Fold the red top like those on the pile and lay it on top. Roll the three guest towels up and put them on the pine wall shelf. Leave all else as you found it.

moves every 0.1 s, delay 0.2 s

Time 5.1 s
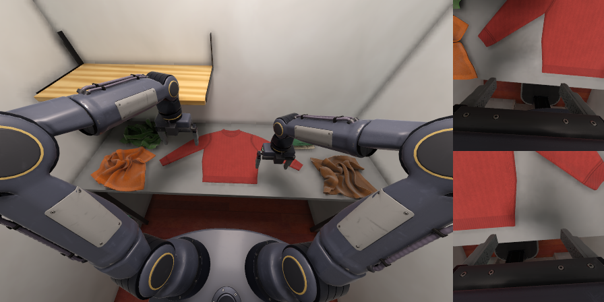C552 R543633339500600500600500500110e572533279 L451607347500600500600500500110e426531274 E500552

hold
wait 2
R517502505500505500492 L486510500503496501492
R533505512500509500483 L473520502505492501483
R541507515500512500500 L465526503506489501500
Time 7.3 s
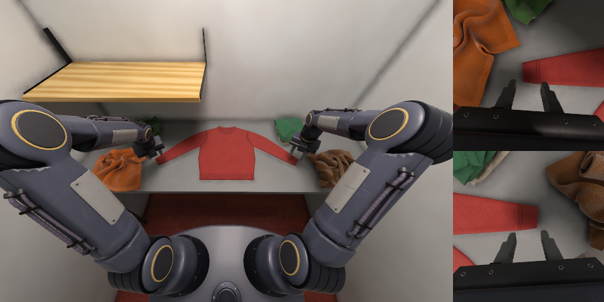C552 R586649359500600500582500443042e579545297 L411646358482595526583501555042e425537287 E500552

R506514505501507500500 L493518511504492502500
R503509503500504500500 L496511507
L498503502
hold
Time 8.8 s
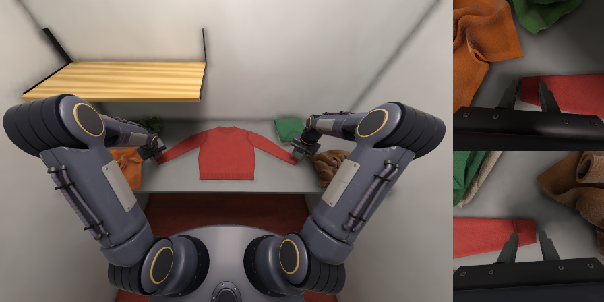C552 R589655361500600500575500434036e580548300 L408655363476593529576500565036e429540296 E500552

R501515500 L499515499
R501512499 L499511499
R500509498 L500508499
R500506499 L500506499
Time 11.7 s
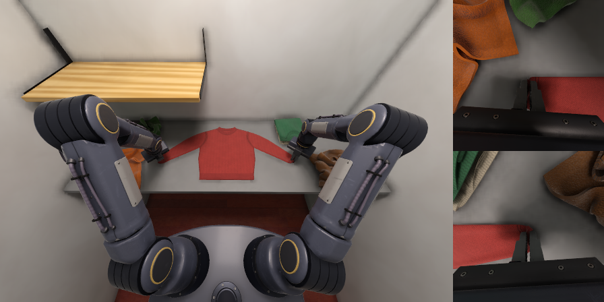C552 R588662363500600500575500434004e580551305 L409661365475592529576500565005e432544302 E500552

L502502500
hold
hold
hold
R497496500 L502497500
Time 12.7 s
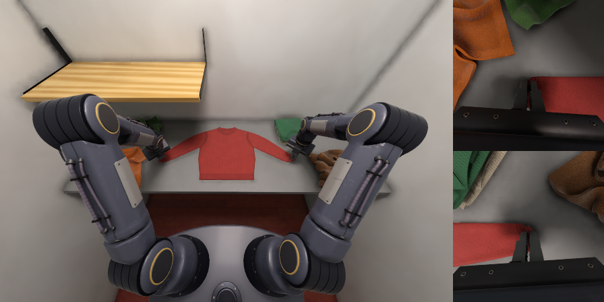C552 R586659364500600500575500434003e579550303 L410658366475593529576500565004e432542300 E500552

R500499500
hold
R500499499
R498495499500498499500
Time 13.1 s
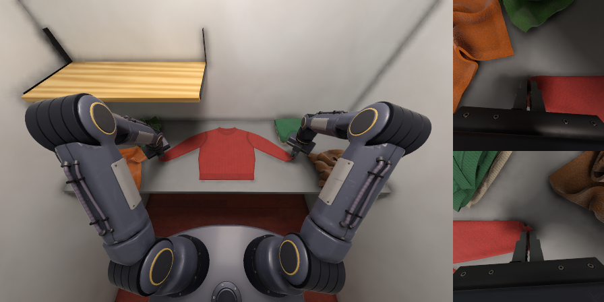C552 R586657364500600500575500434003e578549303 L411656366475593529576500565004e432542299 E500552

R496491499499495498500
R494488499498493497500
R494487498498492497500
R492487498498492497500
R490486498498491497500
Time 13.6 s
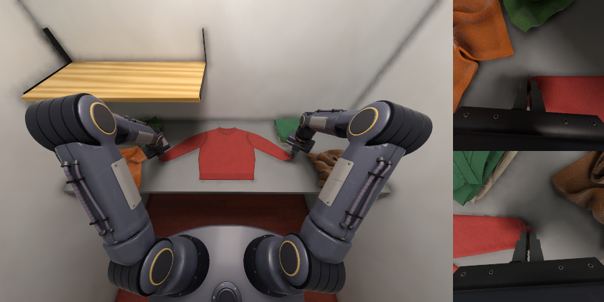C552 R584654364503600498580497440003e576548302 L411657366475593529576500565004e432542299 E500552

R488485498497491496500
R486484498497490496500 L500499500
R484484498498489496500
R483484497498488495500
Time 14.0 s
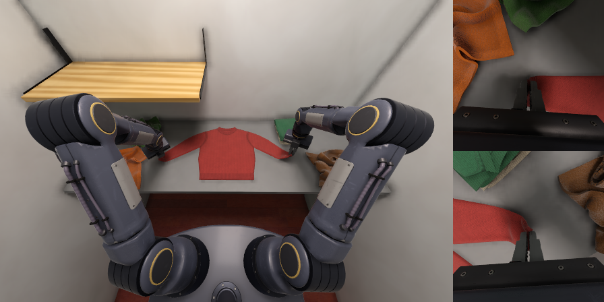C552 R579647364509599495587490452003e573545301 L411656366475593529576500565004e432542299 E500552

R481484497498488495500
R478485497498488495500
R475485497498488495500
R474486496498487494500
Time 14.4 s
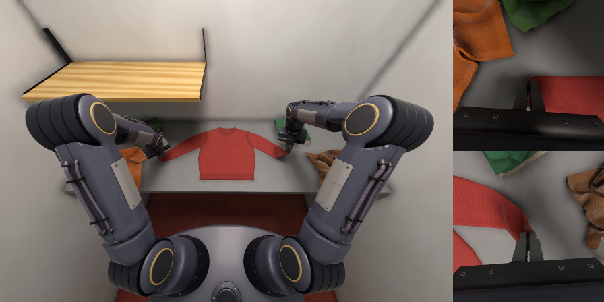C552 R573642363515599495593484466003e568542299 L411656366475593529576500565004e432542299 E500552

R471487496499486494500
R469488496499486494500
R467490496499486494500
R467492496499486493500
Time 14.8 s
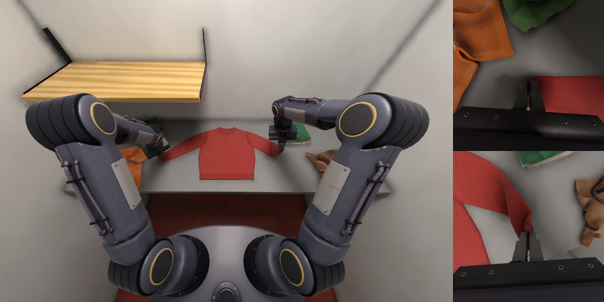C552 R561636362524597496596475484003e562540298 L411656366475593529576500565004e432542299 E500552

R466495495500486493500
R465497495500486494500
R464499495500485494500
R464501496501485494500
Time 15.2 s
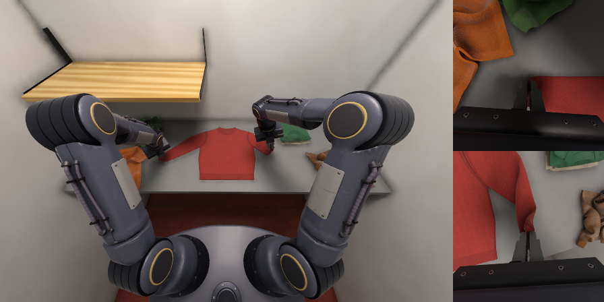C552 R546633360535594502594465506003e555539298 L411656366475593529576500565004e432542299 E500552

R465504495502486494500
R466505495502486494500e480504505
R468507496502486494500
R470509496502486494500
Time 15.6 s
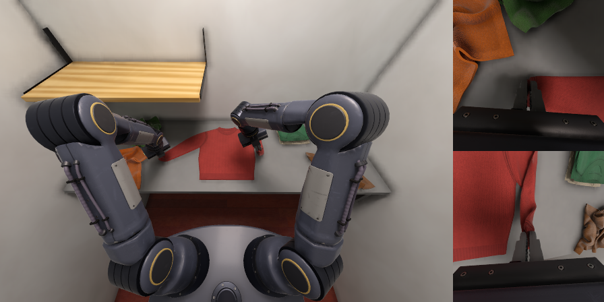C552 R531635359542590512587457524003e546539299 L411656366475593529576500565004e432542299 E500552

R471512496502487495500
R473513496502487495500
R475513497503487495500
R477513497503487495500
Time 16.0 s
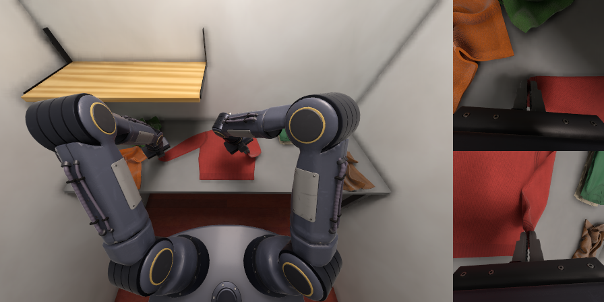C552 R519639357546586523577449539003e537541300 L411656366475593529576500565004e432542299 E500552

R480514497503488496500
R482515497503488496500
R484515497503489496500
R486515497503489497500
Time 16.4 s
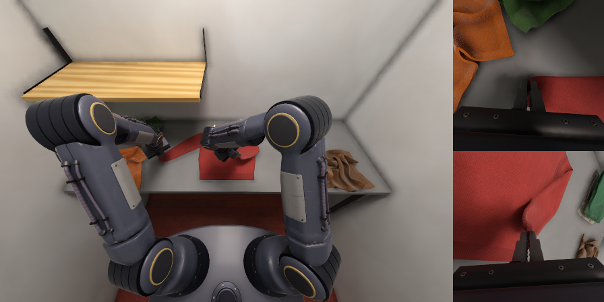C552 R511645357546582533567443548003e528544301 L411656366475593529576500565004e432542299 E500552

R489514498503490497500
R491513498503491497500
R492513498503492498500
R493512498503492498500
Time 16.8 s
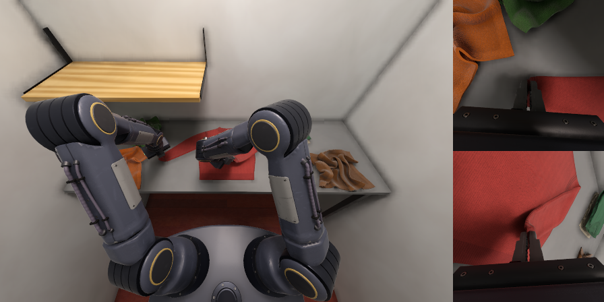C552 R505651356545578544555437555003e521547301 L411656366475593529576500565004e432542299 E500552

R494511498503492498500
R496509499502494498500
R498506499501496499500
hold
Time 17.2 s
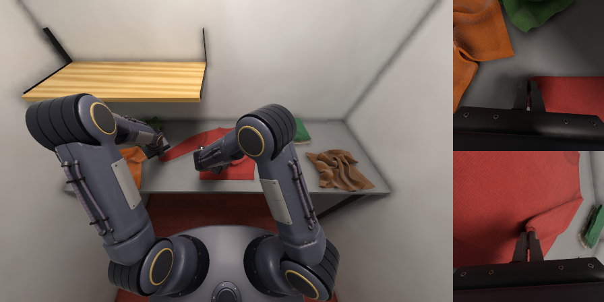C552 R502656356542575552547434558003e516549300 L411657366475593529576500565004e432542299 E500552

R501499499
hold
hold
hold
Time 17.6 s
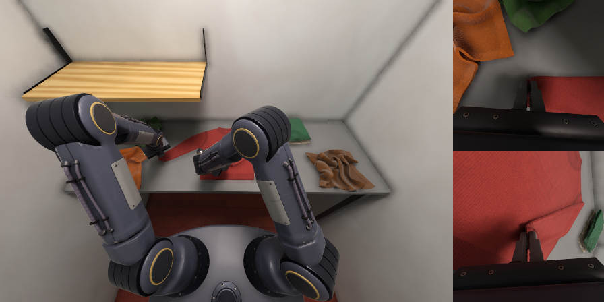C552 R502657356541575552546433559003e516549300 L411657366475593529576500565004e432542299 E500552

hold
R502499500
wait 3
R501500499501500500523
hold
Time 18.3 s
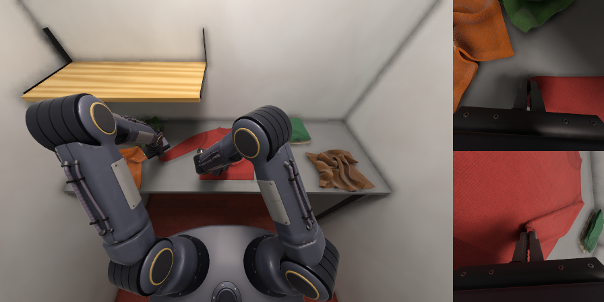C552 R502657356541575552546433559003e516549300 L411657366475593529576500565004e432542299 E500552

hold
hold
hold
hold
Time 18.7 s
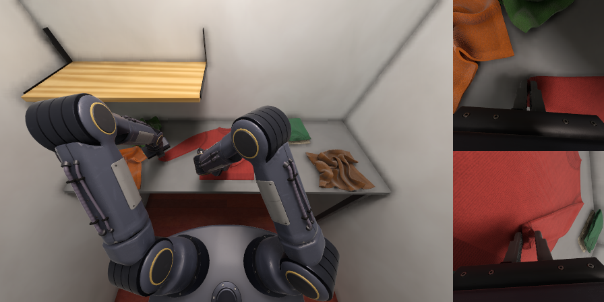C552 R502657356541574553546433558026e516549300 L411657366475593529576500565004e432542299 E500552

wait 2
R500499498
R499497496
R497494494
R496490492
R495486491
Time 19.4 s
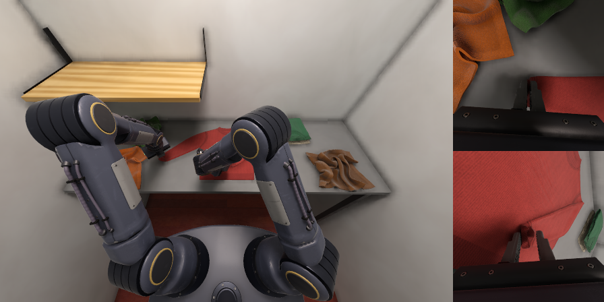C552 R502656355541574553546433558026e516548299 L411657366475593529576500565004e432542299 E500552

R494483490
R493482490
R493482490
R496483491499501501500
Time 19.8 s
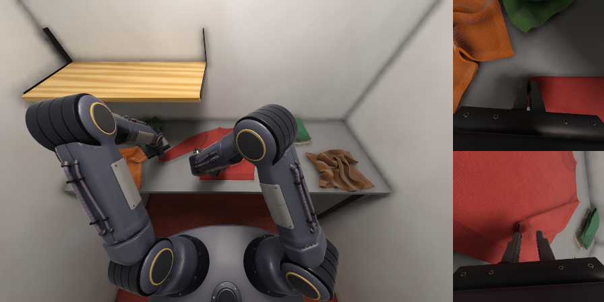C552 R499650351541574553546433558026e517545296 L411657366475593529576500565004e432542299 E500552

R509485498498505504500
R523486506496509507504
R532487510495512509500 L501499499
R532488509495512510506
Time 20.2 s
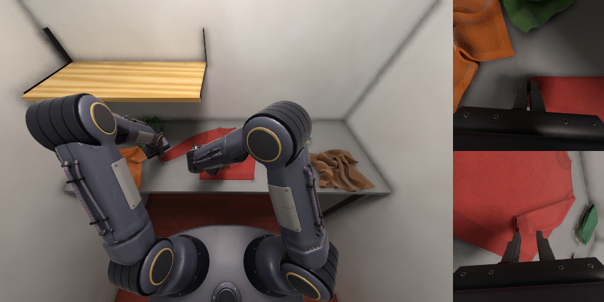C552 R503643351540579546555439557026e524541294 L411657366475593529576500565004e432542299 E500552

R532488508495512510500
R532489507495512510500
R532491506495512510500
R532493504495512510504
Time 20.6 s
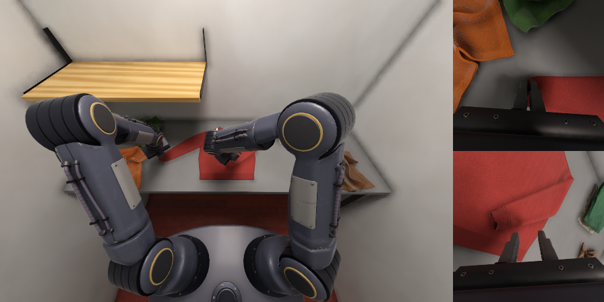C552 R516639355535587534572452550032e539538295 L411657366475593529576500565004e432542299 E500552

R532495502496511510500
R532496500496512510500
R532498498497512510500
R531500498499511510500
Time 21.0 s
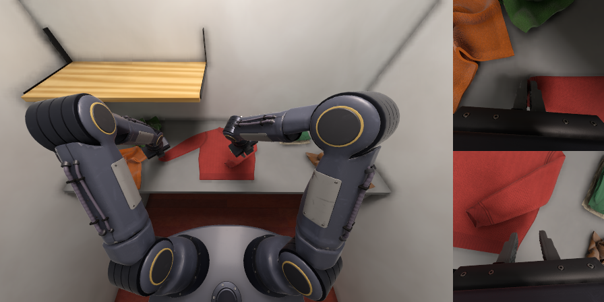C552 R529637356527594523586466539036e551536293 L411657366475593529576500565004e432542299 E500552

R532500498500511510500
R532500498500512510500
R533500497500512510500
R533500497501512510500
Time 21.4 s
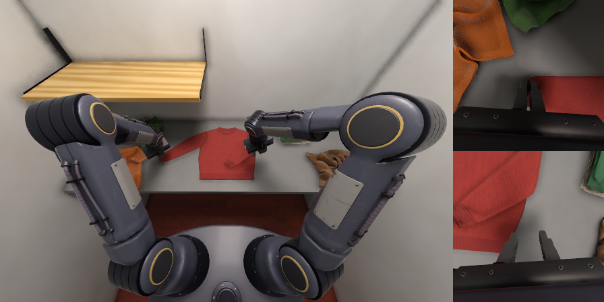C552 R542637355517597519595479524036e562535289 L411656366475593529576500565004e432542299 E500552

R532499496501512510500
R533499495500512510500
R532499495500511509500
R531500494500511509500
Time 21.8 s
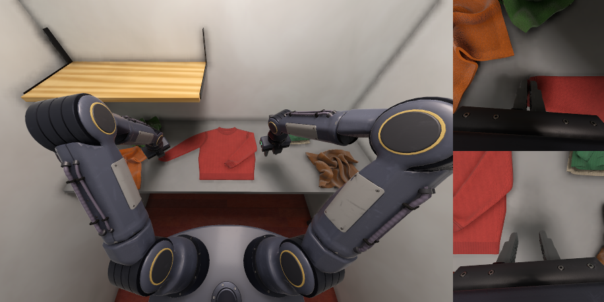C552 R553637354507598517599491510036e570534283 L411656366475593529576500565004e432542299 E500552

R520500495501507506500
hold
R500499499500500500500
hold
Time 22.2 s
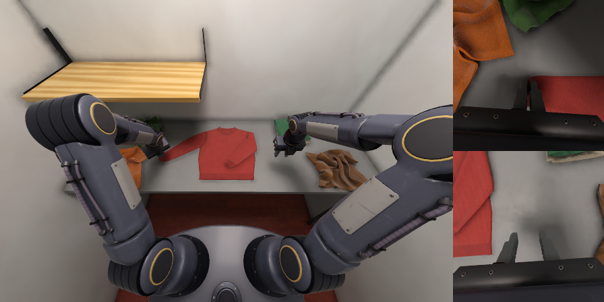C552 R562637353500598518600500499036e575534280 L411656366475593529576500565004e432542299 E500552

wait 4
R499499499
hold
hold
hold
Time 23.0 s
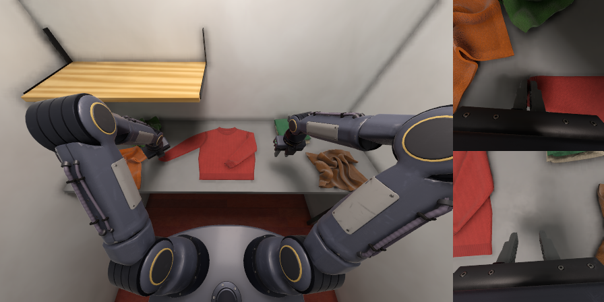C552 R562637353500598517600500499036e575534280 L411656366475593529576500565004e432542299 E500552

L502495499499502500500
L504491499497505501500
L506488499497507501500
L506488498497508502500
L508487497496508502500
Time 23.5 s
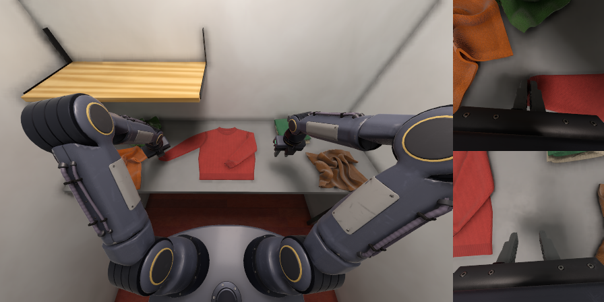C552 R562637353500598517600500499036e575534280 L412654366476593527579503561004e431541297 E500552

L510486498496509502500
L512485498496509502500
L513485498496510503500
L516484497495511503500
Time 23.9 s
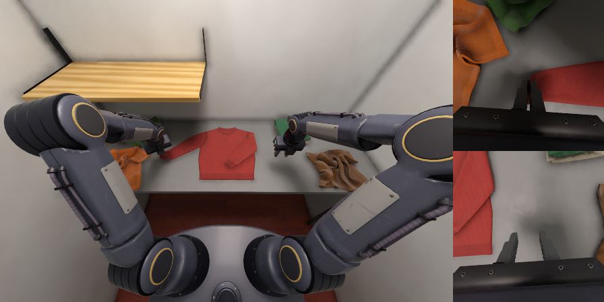C552 R562637353500598517600500499036e575534280 L416648365477594525586508550004e430539294 E500552

L518484497495511504500
L520484497496511504500
L523484497496512504500
L524486496495512504500
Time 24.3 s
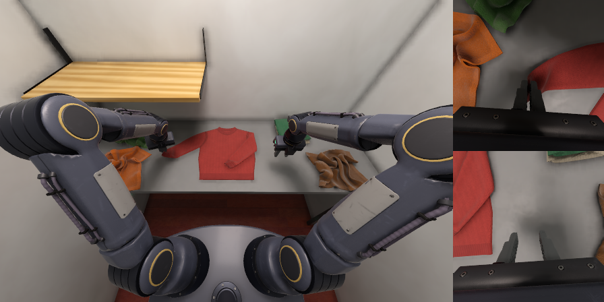C552 R562637353500598517600500499036e575534280 L423642365475594523592516535004e431537291 E500552

L527487495495512505500
L530488495496513506500
L531489495496513506500
L532491495496513506500
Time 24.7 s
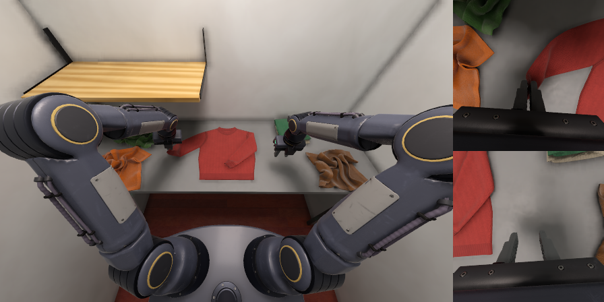C552 R562637353500598517600500499036e575534280 L434637363473594521596524517004e435535289 E500552

L534492495496513506500
L535495494497513506500
L536496494497513506500
L536499494497514507500
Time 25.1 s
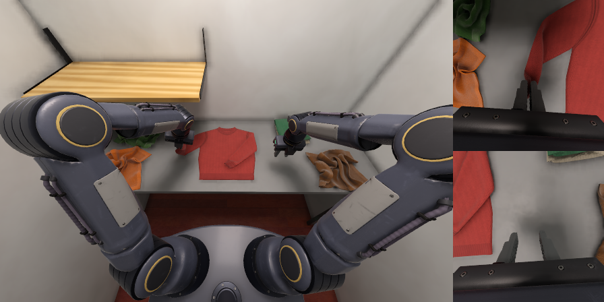C552 R562637353500598517600500499036e575534280 L446634362469593521595532501004e440534290 E500552

L535501495498513507500
L536504494498513507500
L535505495499513507500e519505509
L533507495499513506500e520506509
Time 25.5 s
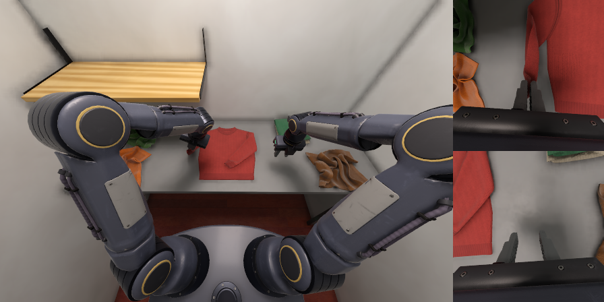C552 R561637353500598517600500499036e575534280 L463634360464590525589542479004e449535292 E500552

L532509495499513506500e522506509
L530511495500512507500
L528512495500512507500
L525513496501511506500
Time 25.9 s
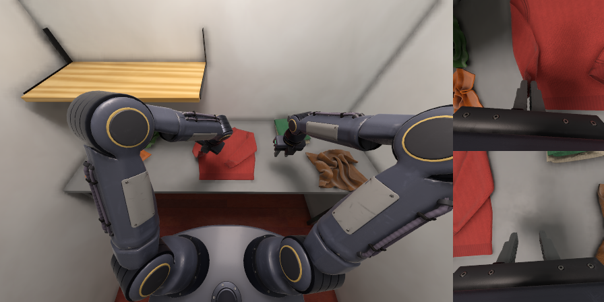C552 R561637353500598517600500499036e575534280 L476638358460586531579549464004e457538295 E500552

L523513496501511505500
L520514496501511505500
L518514496501510505500
L516515497502510505500
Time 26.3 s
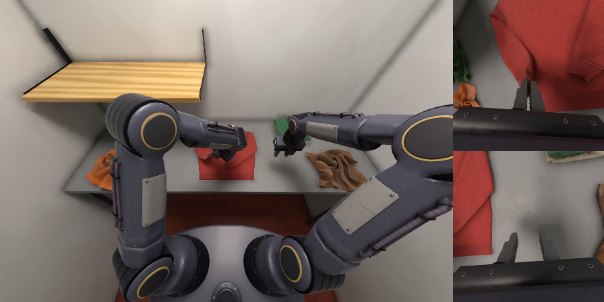C552 R561638353500598517600500499036e574534280 L485643357459583537569555454004e467541297 E500552

L515514497502509505500
L512514498502508505500
L510513498502508504500
L508513498501508504500
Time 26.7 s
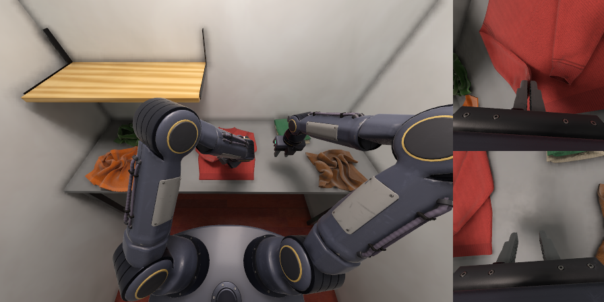C552 R561637353500598517600500499036e574534280 L491649356458579544558561446004e476545298 E500552

L506511498501507503500
L505510498502506503500
L504509498502505502500
hold
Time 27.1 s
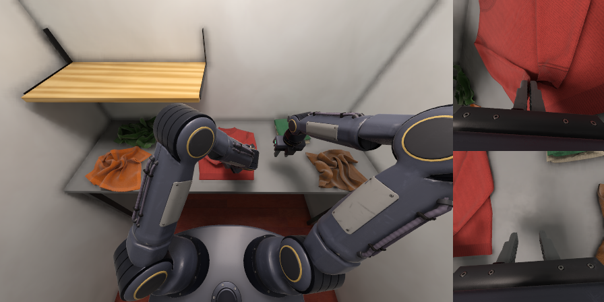C552 R561638353500598517600500499036e574534280 L495654356459576550549565442004e481548299 E500552

hold
hold
hold
hold
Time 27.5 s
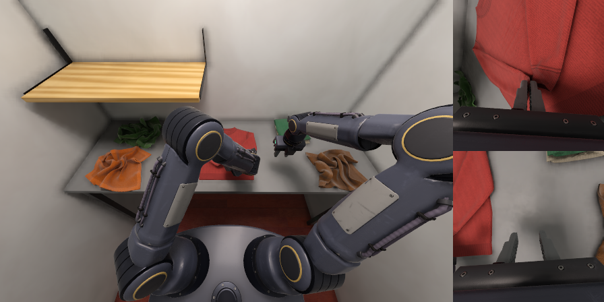C552 R561638353500598517600500499036e574534280 L496656355459575553546567441004e483548298 E500552

hold
hold
hold
L498499499500500500522
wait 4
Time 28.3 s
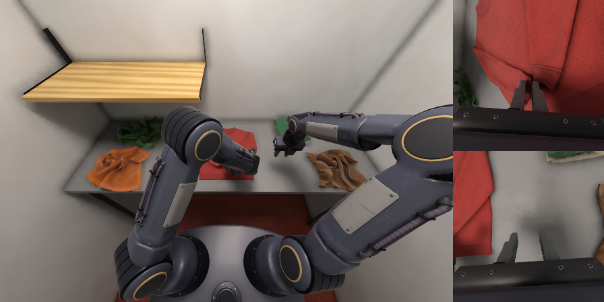C552 R561638353500598517600500499036e574534280 L496656355459575553546567441026e483548298 E500552

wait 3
L501499498
L502497496
L505492493
L509484490
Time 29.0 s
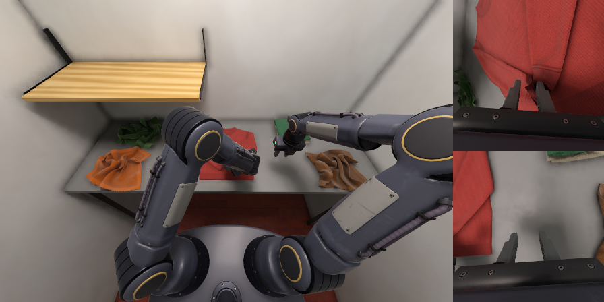C552 R561638353500598517600500499036e574534280 L496656354459575553546567441026e483548298 E500552

L511480488
L509480489
L505483490
L502486491
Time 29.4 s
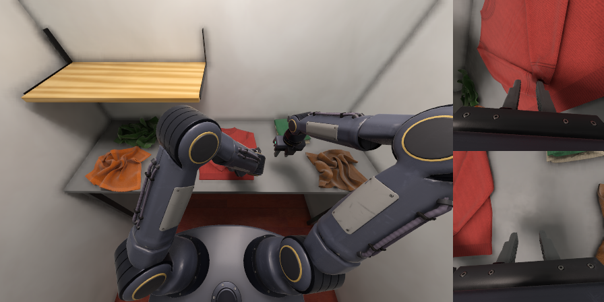C552 R561637353500598517600500499036e574534280 L500649351459575553546567441026e481545294 E500552

L498489492499498498503
L493493492497493495500
L486495492496490492504
L480497492495488490500
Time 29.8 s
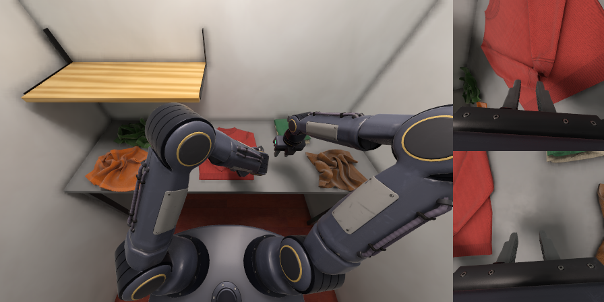C552 R561638353500598517600500499036e574534280 L499645347460578548552563442026e478541292 E500552

L473497493495488490506
L468497493495488490500
L466497493495488490500
L466498494495488490500
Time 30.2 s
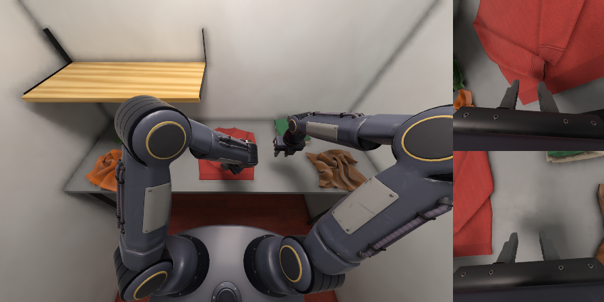C552 R561638353500598517600500499036e574534280 L490644345464585538568552448032e466537292 E500552

L467499494495489491504
L470500494495488490500
L474500495494487490500
L477501495494486489500
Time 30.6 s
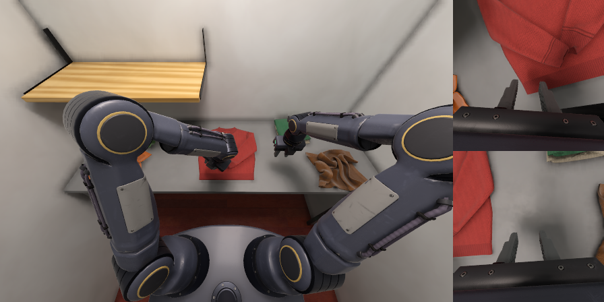C552 R561637353500598517600500499036e575534280 L477643342471592526582538457036e452534290 E500552

L481502496494485489500
L483503495495485489500
L483504496494484489500
L483505495494484489500
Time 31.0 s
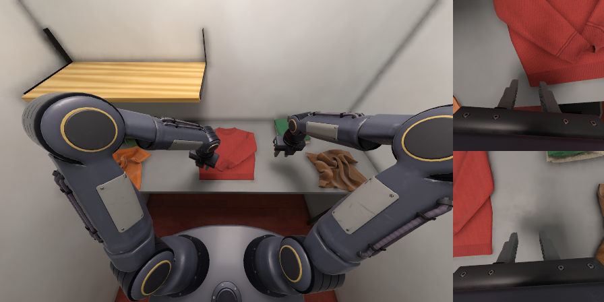C552 R561637353500598517600500499036e575534280 L469644341482597513594521473036e442534289 E500552

L485505496495485489500
L486506496495485489500
L490505497496488491500
L495503499498493495500
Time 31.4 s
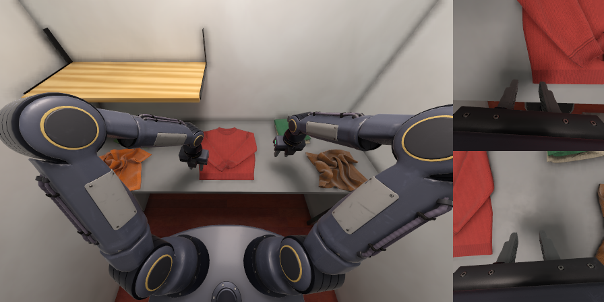C552 R562637353500598517600500499036e575534280 L462647339498600501600502496036e434535289 E500552

L499500499499498499500
L500499499
hold
hold
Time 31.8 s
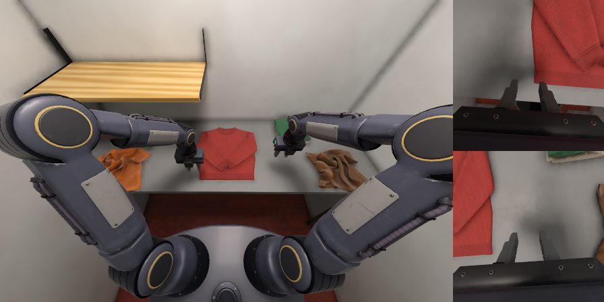C552 R562637353500598517600500499036e575534280 L461647339500600500600500500036e433536289 E500552

R487503508502499500500 L501501500503501500500
R475506517504499500500 L502503500507501500500
R467508523505499500500 L502503501509501499500
R468507522506499500500 L502503501508501499500
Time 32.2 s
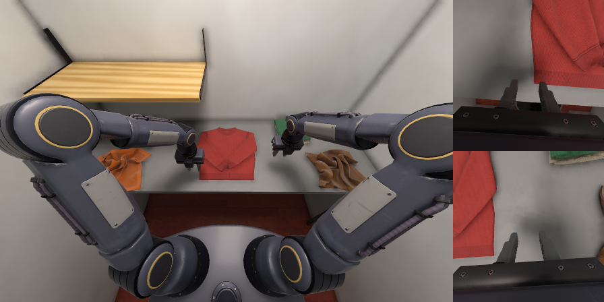C552 R555639357500598521600500500036e573535283 L462648339500600506600500499036e433535288 E500552

R468506521506498501500 L502503501508501500500
R467506521506498501500 L503503500508501500497
R468506520505499500500 L503503500508501500500
R468506519505499500500 L503503501508502499500
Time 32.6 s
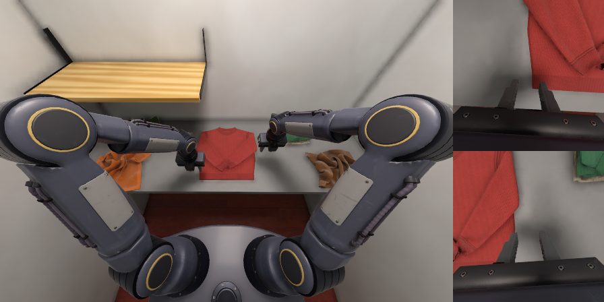C552 R544642365499596527600500502036e567537292 L463650340501599516600500498036e434534286 E500552

R469506519506499500500 L502503501509502499500
R469506519506498501500 L502502500509501500500
R469505517506498501500 L503502500508501500500
R469505517505499500500 L504502501508501500500
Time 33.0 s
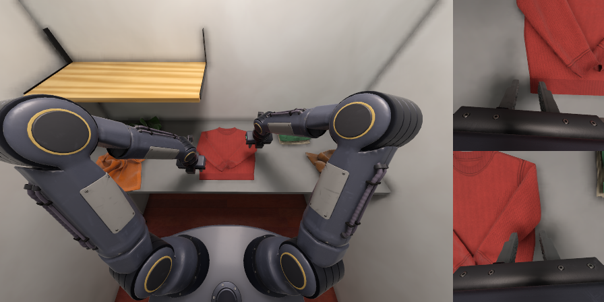C552 R531645373499594534600500504036e558540299 L464651341502596527600499495033e437532284 E500552

R469505516505499500500e478509514 L503503501508501499500
R469505517506499500500e478510513 L503503500508501499500
R470504515506499501500e477509510 L503504500508501500500
R469504514505498501500 L504504499508501500497
